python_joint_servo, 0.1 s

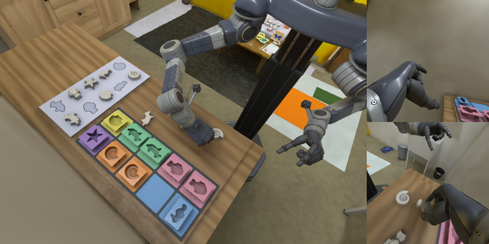R joints 36 69 -74 76 104 -88 -50, 455 -94 100, -25 -1 -97, -5 100 0, 16, tips 14 25 125, 15 67 126, 7 44 68, -10 41 61, -21 40 55. L joints -37 -52 16 137 -103 -29 153, 382 187 199, 86 -37 -34, -50 -50 -71, 60, tips 15 4 124, 15 -98 125, 7 -43 74, -10 -40 66, -22 -39 59. Torso joints 591. Base. Camera 819 42 783, -45 -30 -84, -63 78 6
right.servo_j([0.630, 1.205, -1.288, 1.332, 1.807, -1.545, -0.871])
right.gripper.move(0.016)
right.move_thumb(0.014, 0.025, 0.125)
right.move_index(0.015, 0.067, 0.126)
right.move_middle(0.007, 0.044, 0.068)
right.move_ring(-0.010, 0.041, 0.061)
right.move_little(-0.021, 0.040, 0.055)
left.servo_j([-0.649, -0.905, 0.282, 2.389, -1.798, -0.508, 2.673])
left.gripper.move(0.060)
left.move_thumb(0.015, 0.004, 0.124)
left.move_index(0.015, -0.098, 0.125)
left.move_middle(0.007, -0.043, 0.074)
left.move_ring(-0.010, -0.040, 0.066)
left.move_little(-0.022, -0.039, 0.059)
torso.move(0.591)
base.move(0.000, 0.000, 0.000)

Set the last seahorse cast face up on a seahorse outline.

right.servo_j([0.619, 1.207, -1.287, 1.327, 1.816, -1.573, -0.906])
right.gripper.move(0.000)
right.move_thumb(0.014, 0.029, 0.124)
right.move_index(0.015, 0.062, 0.125)
left.move_thumb(0.015, 0.004, 0.125)
left.move_index(0.015, -0.099, 0.125)
left.move_little(-0.021, -0.039, 0.060)
